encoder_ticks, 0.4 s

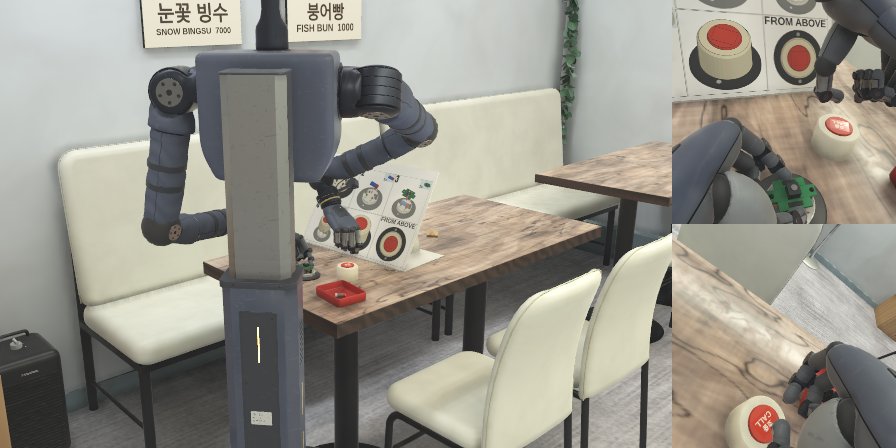R joints 68 19 -112 92 88 -93 -145, 347 -131 71, 0 0 -100, -73 -68 0, 6, tips 17 32 107, 18 63 108, 7 43 74, -9 40 66, -21 39 60. L joints -2 13 -24 89 67 -60 -22, 353 -9 32, -42 -56 -71, -77 64 -4, 15, tips 15 -26 124, 15 -66 126, 6 -45 63, -10 -43 56, -22 -42 51. Torso joints 778. Base. Camera -1525 -337 713, 95 12 -28, 13 -99 -1
2824,2267,769,3097,3054,991,396,6,17,32,107,18,63,108,7,43,74,-9,40,66,-21,39,60,2030,2193,1779,3063,2811,1370,1802,15,15,-26,124,15,-66,126,6,-45,63,-10,-43,56,-22,-42,51,778,0,0,2048

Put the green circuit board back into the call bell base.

2824,2267,769,3097,3054,991,396,21,17,17,120,17,80,123,6,47,95,-9,40,65,-21,39,60,2030,2192,1779,3058,2814,1372,1797,0,16,-35,122,16,-57,123,6,-45,63,-10,-43,56,-22,-42,51,778,0,0,2048
